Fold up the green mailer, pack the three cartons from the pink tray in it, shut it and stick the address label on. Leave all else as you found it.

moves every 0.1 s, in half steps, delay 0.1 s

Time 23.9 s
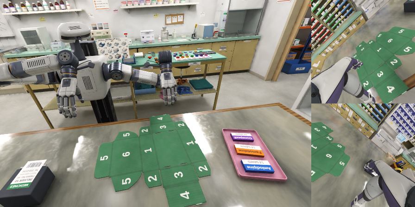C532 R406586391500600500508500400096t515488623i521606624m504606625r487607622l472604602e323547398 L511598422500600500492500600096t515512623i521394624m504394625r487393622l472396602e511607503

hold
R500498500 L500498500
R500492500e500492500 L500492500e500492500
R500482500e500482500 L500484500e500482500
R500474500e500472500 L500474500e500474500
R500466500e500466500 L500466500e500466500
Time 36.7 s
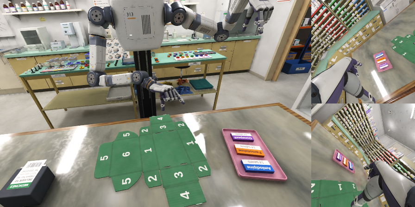C532 R516599400532587462579454460071t515488623i516605624m506543575r490540566l478539560e407580463 L614520437500600500489500599072t515512623i516395624m506456575r490460566l479461560e612530518

R475544529534510505500e496506524
R485528522523506502500
R493512510
hold
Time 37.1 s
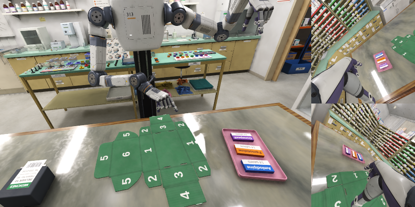C532 R511607406528594479577465447071t515488623i516605624m506543575r490540566l478539560e406581467 L614520437500600500489500599072t515512623i516395624m506456575r490460566l479461560e612530518

hold
hold
hold
L493514493
L483532483497502500500
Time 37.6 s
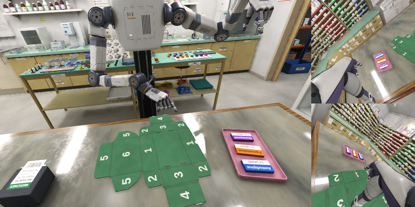C532 R511608406528594480577465446071t515488623i516605624m506543575r490540566l478539560e406581467 L614520436500600500489500599072t515512623i516395624m506456575r490460566l479461560e612530518

L470558471
L458576460496504502500
L452588454494504500500
L451592453494504500500
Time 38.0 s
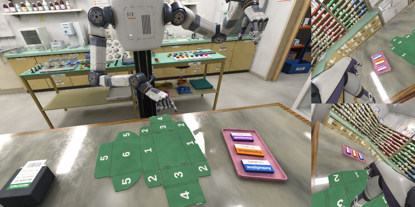C532 R511608406528594480577465446071t515488623i516605624m506543575r490540566l478539560e406581467 L606534429500600498491502600072t515512623i516395624m506456575r490460566l479461560e609535520

L449594452494504500500
L449592452494504500500e493510507
L451592450494504500500
L451592450494504500500
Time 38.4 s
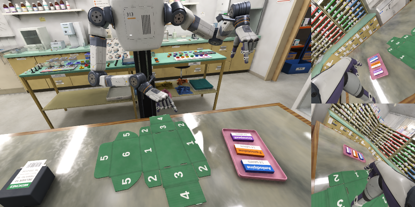C532 R511608406528594480577465446071t515488623i516605624m506543575r490540566l478539560e406581467 L596552420500600495494505600072t515512623i516394624m506456575r490460566l479461560e608537522

R500502500 L449588449494504500500
L448584447492504500500
R500506500 L445580445492504500500
R500506500 L442576442492504500500e492534453
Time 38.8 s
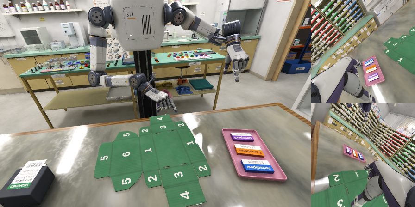C532 R511608406528594480577465446071t515488623i516605624m506543575r490540566l478539560e406581467 L587567411500600491497509600072t515512623i516394624m506456575r490460566l479461560e608538518

R500508500 L438570438494504500500e480552442
R500510500 L435566435493504502500e468568438
R500514500 L432560432492506500500e456574436
R500516500 L431556431492506500500
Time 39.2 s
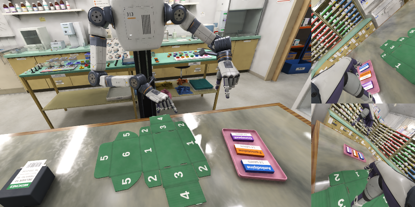C532 R511610406528594480577465446071t515488623i516605624m506543575r490540566l478539560e406581467 L575581399499599487500513599072t515512623i516395624m506456575r490460566l479461560e605547508

R500514500 L426550429492506500500
R500514500 L425552428492506500500
R500516500 L425550428492506500500
R500516500501500501500 L426550427492506500500
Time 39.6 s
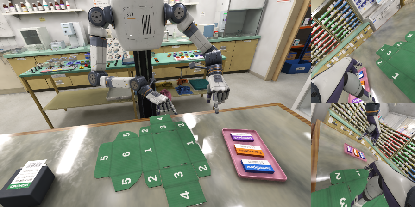C532 R511613406528594480577465446071t515488623i516605624m506543575r490540566l478539560e406582468 L559593383498598481504519598072t515512623i516394624m506456575r490460566l479461560e590564492

R500516500 L426550427492506500500
R500514500 L428550428492506500500
R500516500 L426550429492506500500
R499516501 L426550429492506500500
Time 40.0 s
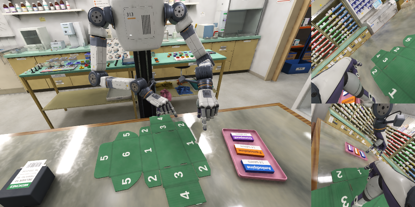C532 R511616406528594480577466446071t515488623i516605624m506543575r490540566l478539560e407582468 L544603368496597476509524597072t515512623i516395624m506456575r490460566l479461560e577572480

R500516500 L426548429492506500500
R500516500 L428550428492506500500
R500516500 L426550427492506500500
R500516500 L428550428492506500500
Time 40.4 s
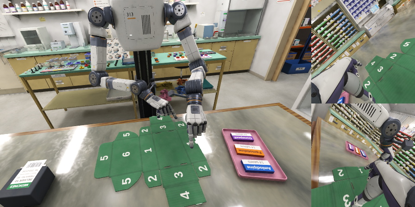C532 R511620406528594480577466446071t515488623i516605624m506543575r490540566l478539560e407582469 L529612354495596472513529595072t515512623i516394624m506456575r490460566l479461560e563574469

R500516500 L426550429492504500500
R500516500 L433548434493504499500
R499512501 L445538447494504500500
R500508500 L465524464
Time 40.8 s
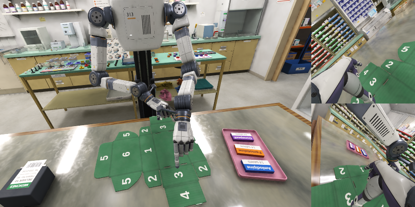C532 R511623406528594481577466446071t515488623i516605624m506543575r490540566l478539560e407582469 L515621341494594468516533593072t515512623i516394624m506456575r490460566l479461560e549572457

L484514482497502500500
hold
hold
hold
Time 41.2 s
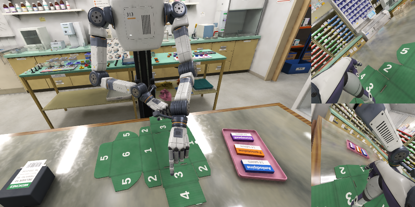C532 R511623406528594480577466446071t515488623i516605624m506543575r490540566l478539560e407582469 L513623339494594466517534592072t515512623i516394624m506456575r490460566l479461560e546571454

L500500500
R500514500 L500514500
R500536500 L500538500
R500552500 L501552499
R500548497 L500546497
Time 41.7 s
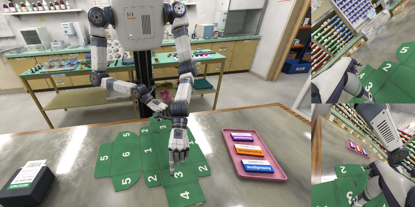C532 R511627406528594481577466446071t515488623i516605624m506543575r490540566l478539560e408582470 L513628339494594467517534592072t515512623i516395624m506456575r490460566l479461560e544571453

R490532502 L499532504
R473514508 L499516518500504500500
R445508517 L499508538500510500500
R421508522 L498508557500516500500
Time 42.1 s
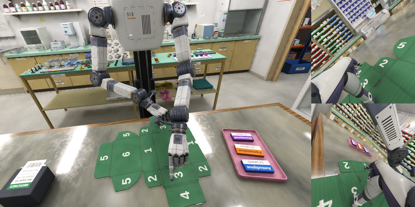C532 R508632407528594481577466446068t516491624i516605624m506543575r490540566l478539560e404582471 L513632340493594466519534592070t514510624i516395624m506456575r490460566l479461560e546572455

R407508522500498500500t499496499 L496508571500518500500
R401506519500496500500t499494498 L493510579500520500500t501504499
R400506515t499493498 L492510586500522500500
R401506511500496500500t499492497 L489510592500524500500t500504499
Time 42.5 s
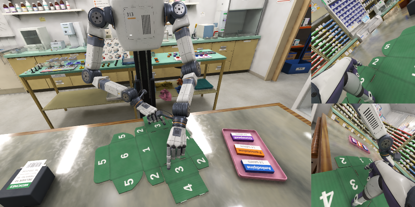C532 R491632411528594481578466447068t516491624i516605624m506543575r490540566l478539560e387577474 L512632353489594467530534589070t516510624i516395624m506456575r490460566l479461560e558574465

R407506505500496500500 L488510596501524501500t500505498
R414506498t499494498 L485510599501522501500
R423500493499496499500t500501501 L482510602501522501500t501507498
R431500492500496500500t500503501 L480510602500522500500t502507498
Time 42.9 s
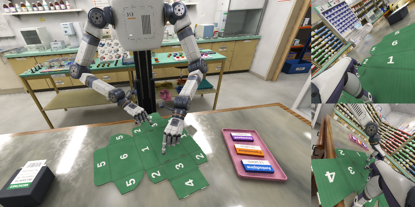C532 R474633412528594481579466448075t515484622i516605624m506543575r490540566l478539560e372568472 L509632371485594470543534584069t513510623i516395624m506456575r490460566l479461560e569574475

R440500490t500503501 L477510600500522500500t503507498
R447500486500498500500t500502501 L477510600500520503500t504506498
R456500485500496500500 L474508600500520503500
R460500484 L471508600501520501500t505504499
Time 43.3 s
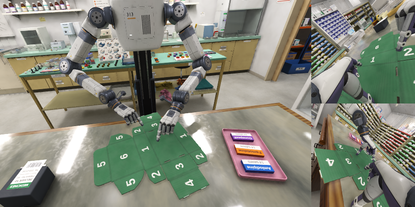C532 R462632410529594482580466450071t515488623i516605624m506543575r490540566l478539560e364559467 L505632389481594472554534577073t512513622i516395624m506456575r490460566l479461560e577572485

R467500485 L467508598500520500500t506503499
R474500486500498500500t500499500 L465508597500518503500t507502500
R479500488500496500500 L468508588500516503500t506501500
R486500489 L473506571500514503500t506500500
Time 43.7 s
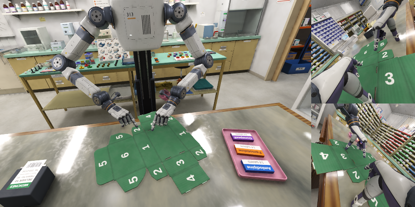C532 R456632407529594482581466452071t515488623i516605624m506543575r490540566l478539560e361554462 L499632407477594475563534569074t514515622i516395624m506456575r490460566l479461560e581571493

R490502493 L483508547
L492508526
Lt505500500
L499506507500500500500
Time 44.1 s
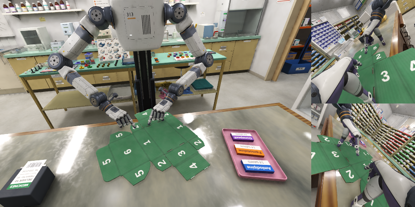C532 R454633406529594483581466452071t516488623i516605624m506543575r490540566l478539560e360552461 L496632415476594476567534566073t515514622i516395624m506456575r490460566l479461560e582571495

L499506504t506500501
hold
hold
R501486499t499500500 L500492503t504499501
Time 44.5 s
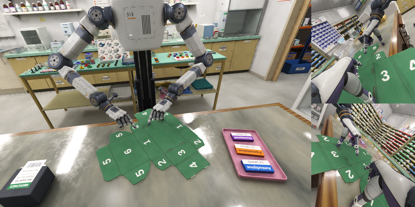C532 R454633406529594483581466452071t515488623i516605624m506543575r490540566l478539560e360552461 L496632415477594476567534566074t516514622i516395624m506456575r490460566l479461560e582571495

R503470500 L500478497
R514462508 L504466470497492503500t501499500
R527468518 L510466440497484503500t496499500
R540478525500502497500 L516476413497478503500t495500500
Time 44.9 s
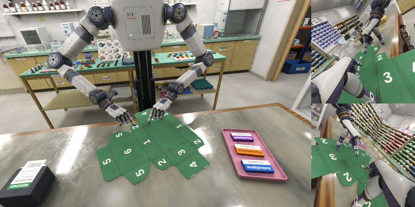C532 R455628407529594482581466452071t515488623i516605624m506543575r490540566l478539560e359551462 L496629413477594475566534567072t520513623i516395624m506456575r490460566l479461560e582571495

R544486526t501500500 L520484395496474502500t496500500
R547492529499502499500 L520490389496472502500e451524461
R549490527499502499500 L520488389496472502500
R552490530499504499500 L520490392496472502500
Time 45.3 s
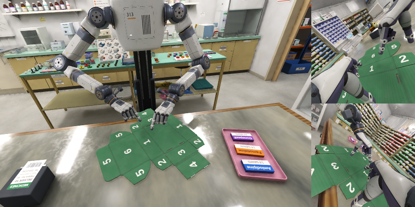C532 R465625412530594482580465452071t516488623i516605624m506543575r490540566l478539560e364560470 L500625392480593469552537577072t515512623i516395624m506456575r490460566l479461560e572576487

R556492534 L519490391496472502500
R565496540499502499500 L520496392496472502500
R569500541497502497500 L520498395494472500500
R580504546498504496500 L519504396494472500500
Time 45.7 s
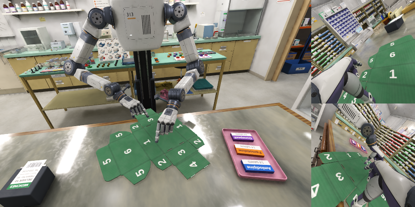C532 R474623418530593481579464450071t516488623i516605624m506543575r490540566l478539560e370567476 L504623373484592464538539584072t515512623i516395624m506456575r490460566l479461560e563578480

R586506552498504496500 L518506398496474502500
R593510556497504497500 L519508399497474500500
R595512557497504497500 L520508401496474499500
R596512559499504499500 L519510402496474499500
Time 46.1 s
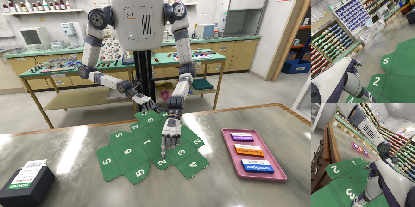C532 R493625429532592478577462449071t516488623i516605624m506543575r490540566l478539560e390579492 L508624350491591460520541589072t515512623i516395624m506456575r490460566l479461560e544578465

R592512557499504499500 L518512406494476500500e423464421
R573510545499504499500 L511510425496482502500e442460431
R552506530 L507506449497488500500e462466447
R526502514 L502502474499492499500e480482472
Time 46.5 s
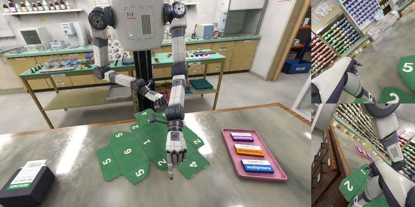C532 R510627438532592476575460447071t516488623i516605624m506543575r490540566l479539560e406582504 L511627333496590457507544590072t515512623i516395624m506456575r490460566l479461560e532571452

L501500490e490494490
Le497500500
L501500501500500500500
R500500500
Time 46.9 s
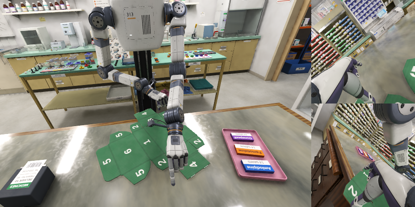C532 R512627440532592476575460447071t516488623i516605624m506543575r490540566l479539560e408582504 L511627331498590456505544590072t515512623i516395624m506456575r490460566l479461560e531570450

hold
hold
R499508501 L500506500
R497518500 L500512503
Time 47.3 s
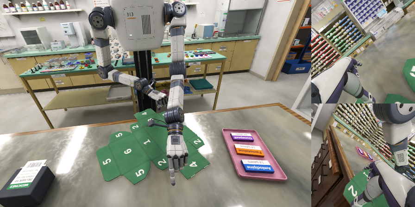C532 R512627440532592476575460447071t516488623i516605624m506543575r490540566l478539560e407582505 L511627331498590456505544590072t515512623i516395624m506456575r490460566l479461560e531570451

R497530500 L502522504
R494534497 L503526506e501498496
R489526495 L507520513500502500500e518504504
R483512492 L515508519e537512516
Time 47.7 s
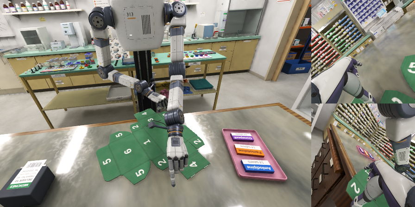C532 R511633440532592477575460447071t516488623i516605624m506543575r490540566l478539560e407582504 L512631332497590456505544590072t515512623i516395624m506456575r490460566l479461560e532570450

R473502499 L520504528500506500500e557514524
R465500511500498500500 L525504532503512500500e571512524
R452500518t499500500 L531504538503516500500e587506525
R445500517 L534504546503518500500t499502499e595502528
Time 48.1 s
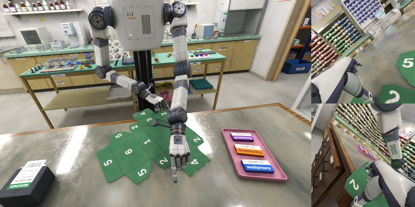C532 R506633440532592477575460447071t516488623i516605624m506543575r490540566l478539560e403581504 L515631336496590457509544590070t516511624i516395624m506456575r490460566l479461560e540572454

R438500516500498500500 L532504553503520500500e597496532
R437502514500496500500 L531504557503522500500t499503499
R432500510 L530504559503522500500
R434500506500498500500 L527504562503520500500t499504499
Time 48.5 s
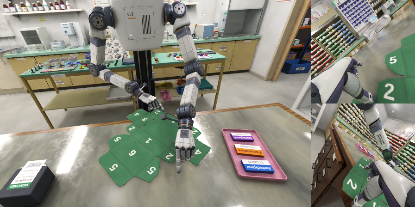C532 R493633443533592477576460449071t515488623i516605624m506543575r490540566l478539560e388576505 L522631347490591459522542588071t515511623i516395624m506456575r490460566l479461560e563570461

R434500500500498500500 L524506565504520498500
R435502499 L520506566503522500500
R435500496500498500500 L516504565503522500500
R436500492500496500500 L511504566503520500500t500504498
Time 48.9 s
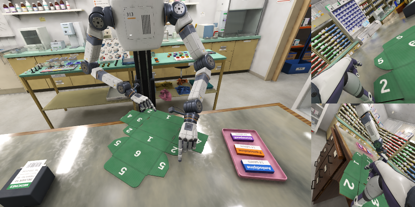C532 R480633444533592477577460450072t515488623i516605624m506543575r490540566l478539560e377570504 L526632360486592463534540585071t514511623i516395624m506456575r490460566l479461560e578565466

R437500487 L509504566503520500500
R439500483 L506504566503520500500
R440500482500498500500 L501502565503520500500t502502499
R443500479 L497502567501520499500t502502500
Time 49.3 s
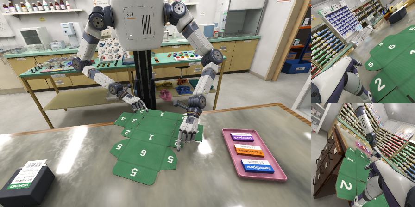C532 R468633442534592478577460451072t515487623i516605624m506543575r490540566l478539560e367563499 L527632373482593467545537581073t513514622i516395624m506456575r490460566l479461560e588559470

R443502476500496500500 L493502565501518499500
R446500473 L490502565503518500500t502501500
R450500471 L487504563503518500500t503501500
R454500473500498500500 L489504558503518500500
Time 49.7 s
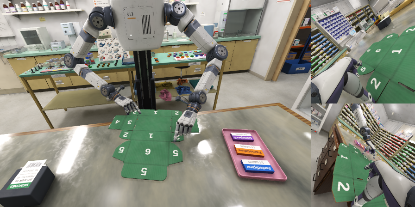C532 R458633438534591479578460453072t515487623i516605624m506543575r490540566l478539560e361558494 L526632385479593471554536576073t513514622i516395624m506456575r490460566l479461560e593556473

R461502474t500501500 L487502551501514499500t503500500
R467500477 L488502544500512500500
R477500484 L488502533500510500500t503500500
R483500489 L492502523
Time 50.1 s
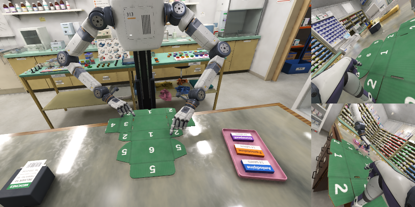C532 R449633432535591479579460453072t515487623i516605624m506543575r490540566l478539560e355553487 L524633396477594474563534570073t515514622i516395624m506456575r490460566l479461560e598552476

R493500493 Lt504500501
R498500496500498500500 Lt503500500
L500502500
Lt503499500
